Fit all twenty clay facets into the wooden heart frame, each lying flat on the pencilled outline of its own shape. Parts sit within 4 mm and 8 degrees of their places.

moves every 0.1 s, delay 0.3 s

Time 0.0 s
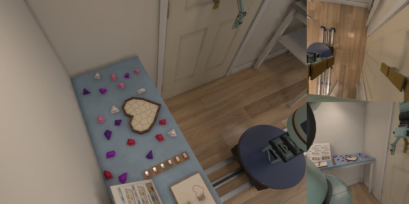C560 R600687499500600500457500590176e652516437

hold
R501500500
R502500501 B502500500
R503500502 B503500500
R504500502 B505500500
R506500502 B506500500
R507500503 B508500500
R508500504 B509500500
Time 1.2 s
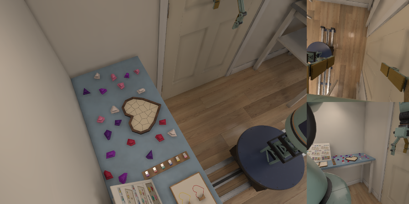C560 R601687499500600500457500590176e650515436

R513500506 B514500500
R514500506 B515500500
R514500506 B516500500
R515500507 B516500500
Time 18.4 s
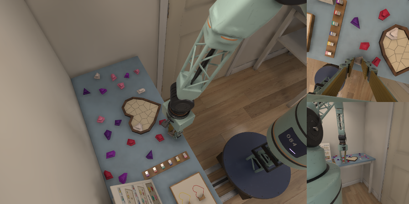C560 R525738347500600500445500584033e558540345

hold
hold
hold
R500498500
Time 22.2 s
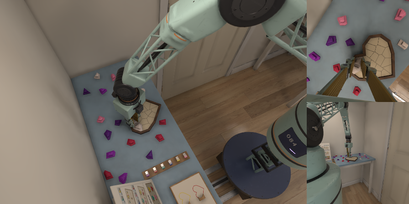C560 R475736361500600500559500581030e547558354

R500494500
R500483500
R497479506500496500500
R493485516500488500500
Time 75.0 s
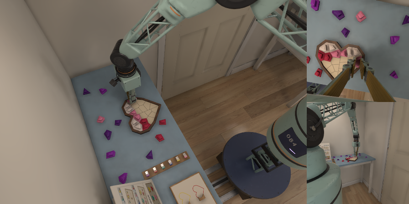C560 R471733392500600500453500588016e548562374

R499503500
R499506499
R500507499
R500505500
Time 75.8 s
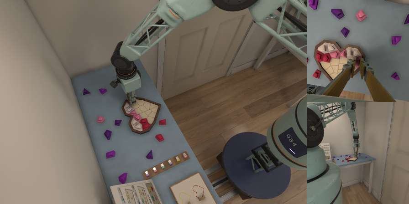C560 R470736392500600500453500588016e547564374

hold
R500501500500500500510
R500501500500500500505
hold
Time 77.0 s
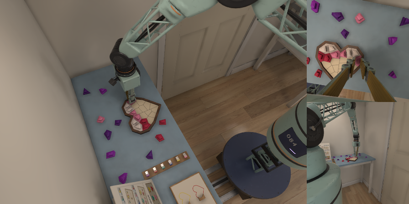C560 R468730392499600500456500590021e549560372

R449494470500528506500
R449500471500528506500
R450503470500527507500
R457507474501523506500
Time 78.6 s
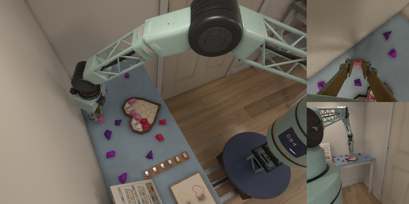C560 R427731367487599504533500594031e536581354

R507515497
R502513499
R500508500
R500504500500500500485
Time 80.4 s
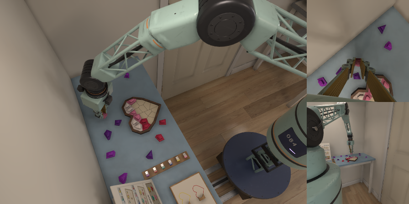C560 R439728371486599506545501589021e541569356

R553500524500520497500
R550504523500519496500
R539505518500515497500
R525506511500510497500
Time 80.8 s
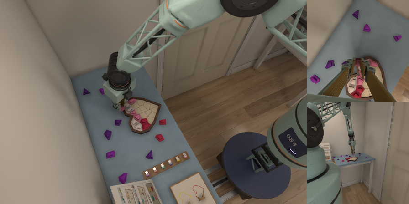C560 R463727381487599510570502572021e550554361

R512509505501505497500
R503511502
R500509500
R499505500
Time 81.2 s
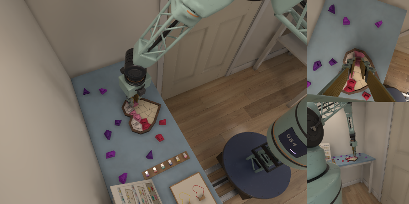C560 R475730387491599511580501559021e552551365

hold
hold
hold
R500504500
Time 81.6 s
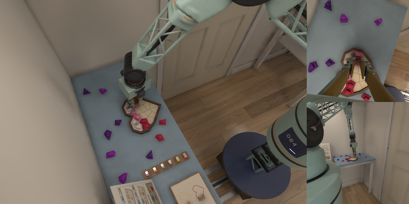C560 R475733387492599512580500559021e551554365

R500508501
R498509501
R498506500
R498502500
hold
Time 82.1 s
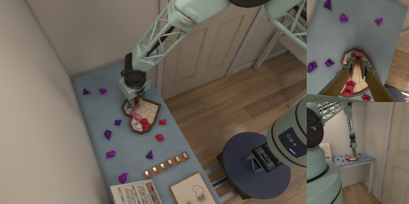C560 R475735387492599512580500559021e550556365

R500501500
hold
R500501500500500500510
R500501500500500500505
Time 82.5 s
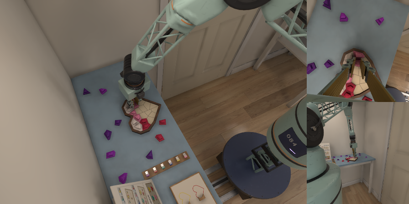C560 R475735387492599512580500559021e550556365

hold
hold
hold
hold
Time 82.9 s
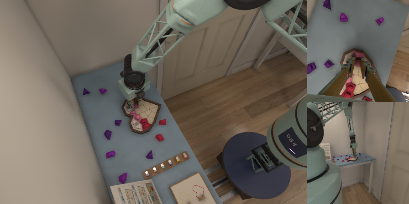C560 R475736387492599512580500559030e550556365

R500498500
R500489500
R499480501499501500500
R491482505499508499500
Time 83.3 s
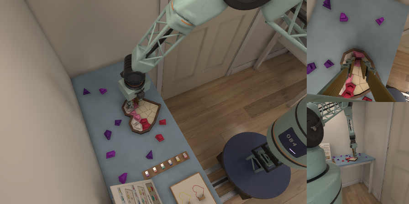C560 R475736387492599512580500559026e550556365

R481491511498516499507
R469494518497525498500
R460491524497533499500
R456493526497537499500
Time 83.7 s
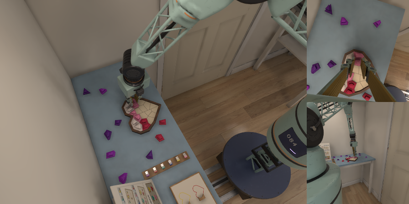C560 R471729389493599511587500549026e551554366

R457497527497538500500
R457500528497537502500
R457503527497537503500
R458506527497536503500
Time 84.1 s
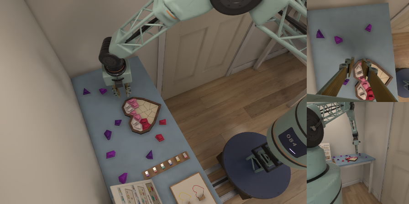C560 R452725400502600507600498497033e543571373

R460509525498534504500
R469508520499526504500
R479507514500518504500
R488509507500509504500
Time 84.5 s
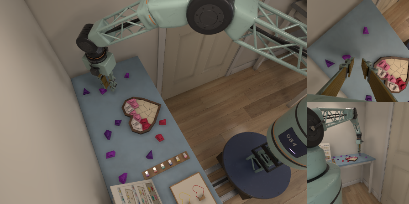C560 R434726411504600501583497445033e536595382

R496512502
R499509500501500502500
R499505500
hold
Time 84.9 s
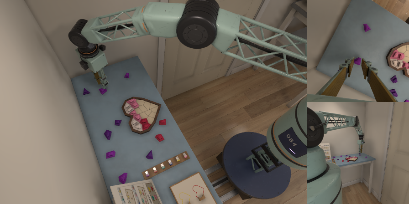C560 R429729415501600499573498431033e534606384

R500501500
hold
hold
R494506493
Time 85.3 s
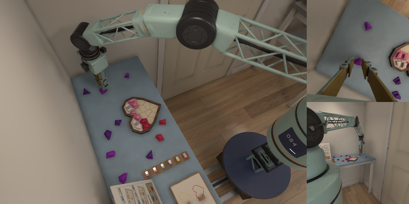C560 R429732415500600500573500431033e534605384

R489513488500501500500
R492517490
R498515497
R500508501
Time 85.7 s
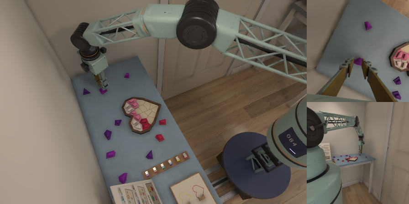C560 R427733413500600500573500431033e533609383

R500505501500500501485
hold
hold
hold
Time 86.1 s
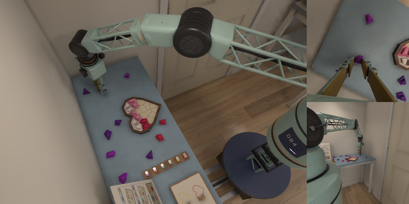C560 R426738412500600500572500431033e532613382

R500499500
R500489500
R502478499500499500500
R510475493500492500500
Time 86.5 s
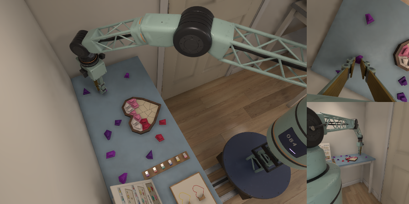C560 R426738412500600500572500431022e532612382

R519481487500484499500
R530489480500476499500
R536495476500470499500
R541495473499466498500
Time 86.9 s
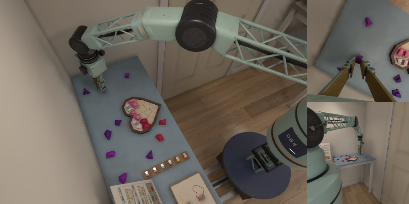C560 R429730410499600500578501438022e535597380

R545492470499463497500
R547491469500461497500
R547493469500461497500
R547497469499461496500
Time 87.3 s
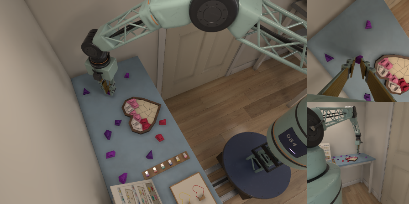C560 R448727397498600501599502488022e543573374

R547499469499461496500
R547502469499461497500
R547504469499461497500
R546506469500461497500
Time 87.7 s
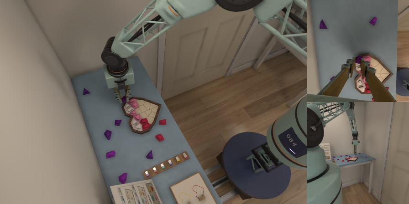C560 R469725384498600501588502547022e551555367

R546507469500462497500
R538507475499469497500
R526505483499478497500
R513507491499487497500
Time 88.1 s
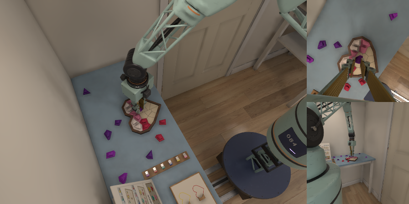C560 R490728370498600501546500589022e556545360

R504510497
R499511500
R499506500
R500503500
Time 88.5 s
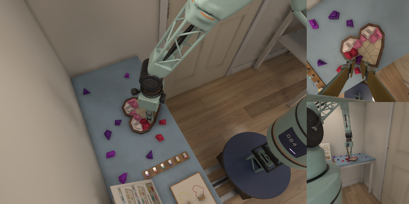C560 R498730365499600501525500597022e556544357

hold
hold
hold
R500504500
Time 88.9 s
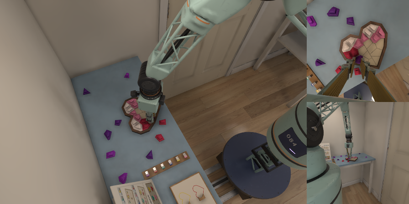C560 R498733365500600500525500597022e555546357

R500508500
R499508498
R500505496
R500502497
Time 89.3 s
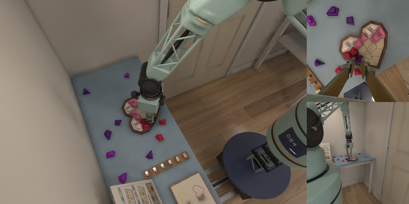C560 R498735365500600500525500597022e554547358

hold
hold
R500501500500500500510
R500501500500500500505
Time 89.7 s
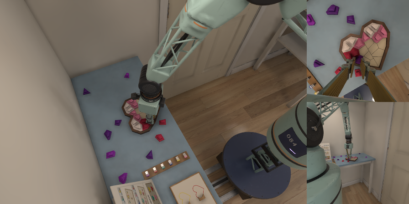C560 R497736364500600500525500597022e554548357

hold
hold
R500493500
R500483500
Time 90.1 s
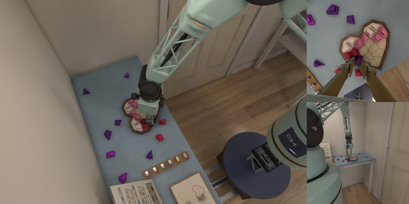C560 R497736364500600500525500597027e553548357

R503478486500493498500
R509482461499480494500
R512490446499473491505
R512497446500473490500
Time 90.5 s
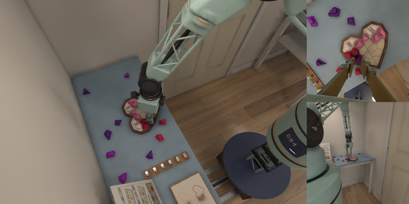C560 R499729360502600500517500599027e556544355

R508504460500480492500
R504510481500491496500
R502511497
R500507501
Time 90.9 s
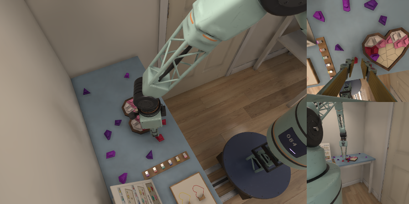C560 R503728341512599503485499599032e555544339

R500503500
hold
hold
hold
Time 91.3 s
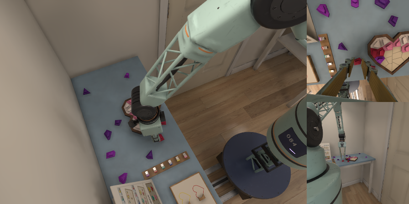C560 R503731340514599503483500599032e553547338

R509507501
R516513502
R512515502
R504512501
R500508500
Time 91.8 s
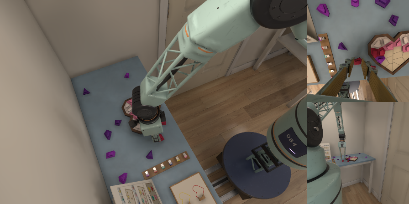C560 R506733341514599503483500599032e553547339

R499504500500499500485
hold
R500501500500500500500
hold
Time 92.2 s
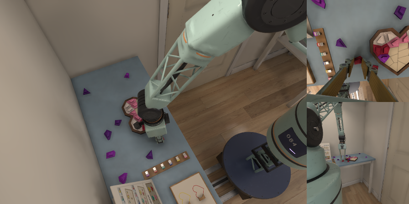C560 R507738341513599502482500598032e551550339

R500498500
R500488500
R500478500500502500500
R499476503500509500500
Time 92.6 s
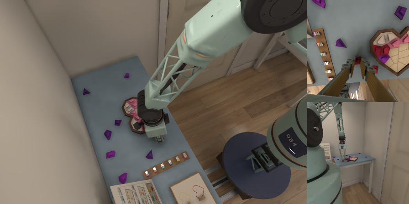C560 R507738341513599503482500598021e551550339

R496482507500517499500
R492491511499528499500
R491497514499537499500
R491501516499541500500
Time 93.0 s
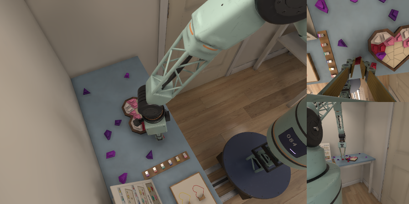C560 R507730342513599502492499600021e556543341

R491500516500542500500
R491499516500541501500
R491500515500541501500
R491500515500541501500
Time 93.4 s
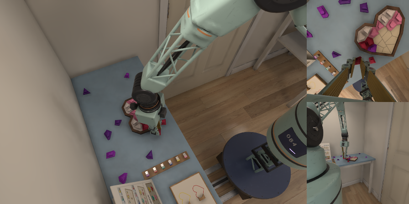C560 R503728348513599494547499588021e555545350

R491500515500541501500
R492499515500541501500
R492499515500541501500
R492499515500541501500
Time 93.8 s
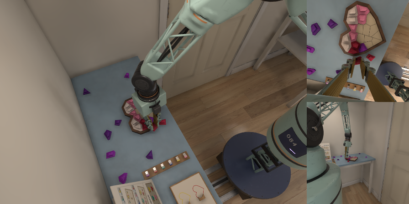C560 R499728355506599488591499542021e556544358

R491499514500541500500
R491500514501540500500
R492501514501539500500
R493501512501538501500
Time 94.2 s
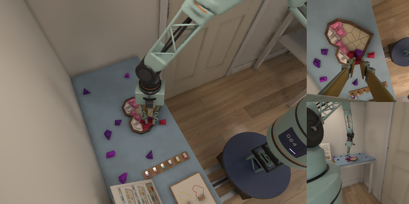C560 R495728362496599486596499471021e558543363

R493500511501536501500
R493500510501533500500
R493500510501531500500
R493501510501529500500
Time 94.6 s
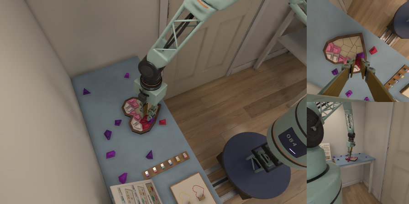C560 R492728367490599490569499427021e559542364

R494502508501525500500
R495504506501519500500
R498507503501510501500
R500510501501503501500
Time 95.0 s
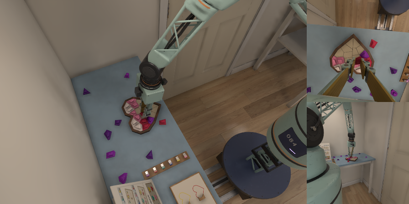C560 R489728371487599495528499404021e558543364

R500509500
R500505500500500500500
hold
hold
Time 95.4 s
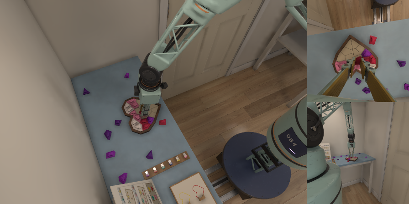C560 R488732373486599498515500401021e556545364

R500505500
R501509500
R501509499
R501505498
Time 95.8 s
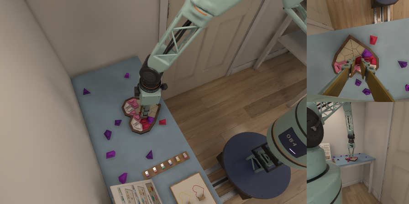C560 R488733373486599498515500401021e556546364

hold
R500501499
hold
hold
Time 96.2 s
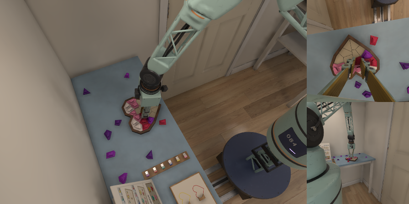C560 R488736372486599498515500401021e555548364

R500501500500500500510
R500501500500500500505
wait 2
R499494500
R500483500
